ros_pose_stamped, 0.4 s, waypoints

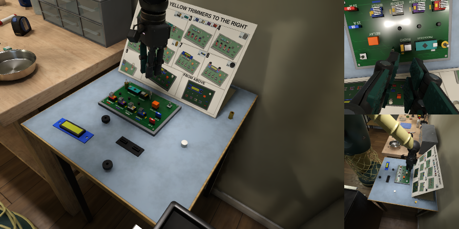R 813 -115 123, -2 1 -100, 8 100 1, 18. Base. Camera 474 -585 494, 50 52 -70, 77 -63 9
pose: {position: {x: 0.8129, y: -0.1150, z: 0.1232}, orientation: {x: -0.042, y: -0.999, z: -0.005, w: 0.008}}
gripper: {position: 0.0181}
base: {forward: 0.0000, left: 0.0000, turn_left: 0.000}

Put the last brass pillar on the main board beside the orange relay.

pose: {position: {x: 0.8713, y: -0.2182, z: 0.1238}, orientation: {x: -0.298, y: -0.954, z: -0.010, w: 0.012}}
gripper: {position: 0.0266}
base: {forward: -0.0001, left: 0.0000, turn_left: 0.000}
